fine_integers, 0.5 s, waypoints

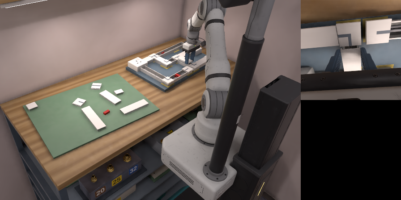R 536 -392 942, 0 0 -100, -6 100 0, 42. Base. Camera -367 762 1744, 58 -54 -61, -66 -75 4
53568,-39236,94162,926,-31354,-40,4217,0,0,0

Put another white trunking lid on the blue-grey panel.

53419,-39103,91562,926,-31363,-31,3216,-2,1,0
